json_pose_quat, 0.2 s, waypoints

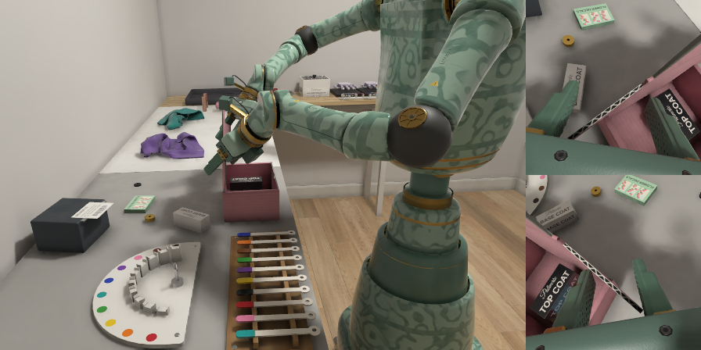R 545 -114 153, 54 46 -70, 65 -76 0, 41. L 544 101 154, 56 -47 -68, -63 -78 1, 70. Base. Camera 479 971 468, -3 -93 -37, -100 4 -2
{"right": {"position": [0.545, -0.114, 0.153], "rotation": [0.133, -0.866, -0.318, -0.363], "gripper": 0.041}, "left": {"position": [0.544, 0.101, 0.154], "rotation": [0.139, 0.865, -0.305, 0.374], "gripper": 0.070}, "base": [0.000, 0.000, 0.000]}

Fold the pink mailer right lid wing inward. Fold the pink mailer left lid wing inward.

{"right": {"position": [0.540, -0.106, 0.153], "rotation": [0.114, -0.881, -0.269, -0.371], "gripper": 0.038}, "left": {"position": [0.539, 0.094, 0.152], "rotation": [0.117, 0.881, -0.257, 0.381], "gripper": 0.066}}
